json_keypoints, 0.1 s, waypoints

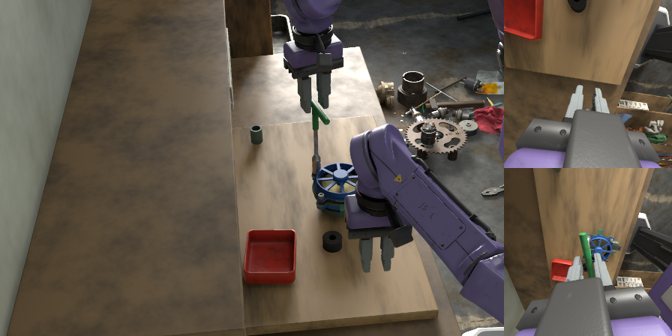R 495 -109 232, 0 1 -100, -94 -35 0, 24. L 416 201 131, 0 0 -100, -100 -6 0, 21. Base. Camera 538 1027 982, 6 -78 -62, -100 -1 -7
{"right": {"points": [495.0, -110.2, 351.8, 515.6, -101.5, 231.9, 474.2, -116.8, 231.8]}, "left": {"points": [415.6, 200.5, 251.1, 395.5, 199.6, 131.1, 436.3, 201.9, 131.1]}, "base": [0.0, 0.0, 0.000]}

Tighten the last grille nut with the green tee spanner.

{"right": {"points": [495.4, -109.3, 365.3, 507.4, -90.3, 245.4, 482.4, -126.7, 245.2]}, "left": {"points": [415.6, 200.6, 251.2, 395.4, 199.5, 131.2, 436.2, 202.1, 131.3]}, "base": [0.1, 0.0, 0.000]}
